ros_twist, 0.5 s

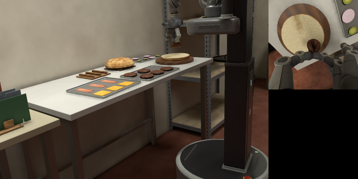R 421 -291 985, 0 0 -100, 71 -70 0, 0, tips 0 -15 158, 30 97 176, 0 7 160, -30 94 177. Base. Camera -424 1677 1252, 51 -81 -28, -86 -51 -8

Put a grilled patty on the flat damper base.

twist: {linear: {x: -0.002, y: 0.001, z: -0.026}, angular: {x: 0.00, y: 0.00, z: -0.01}}
gripper: {position: 0.000}
thumb: {thumb_x: 0.000, thumb_y: 0.000, thumb_z: 0.000}
index: {index_x: 0.000, index_y: 0.000, index_z: 0.000}
middle: {middle_x: 0.000, middle_y: 0.000, middle_z: 0.000}
ring: {ring_x: 0.000, ring_y: 0.000, ring_z: 0.000}
cmd_vel: {linear: {x: 0.000, y: 0.000}, angular: {z: 0.000}}
